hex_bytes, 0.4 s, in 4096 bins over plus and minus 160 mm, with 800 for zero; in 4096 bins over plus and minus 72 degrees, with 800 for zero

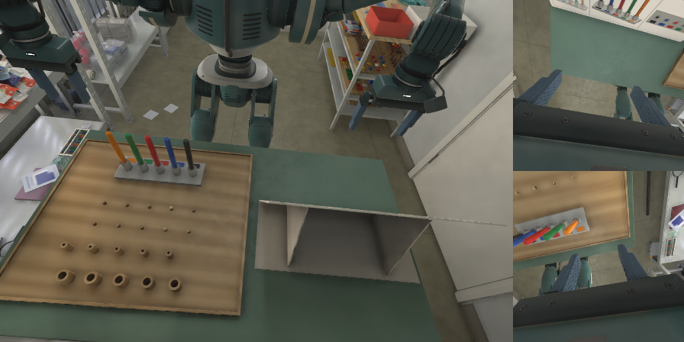R -393 369 459, -1 100 1, -100 -1 5, 60. L 327 377 429, 0 100 0, -100 0 6, 110. Base. Camera 1420, 7 80 59, 100 -9 0

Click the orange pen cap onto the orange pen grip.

7F382E7E180580480074B800800800800800800000800800800
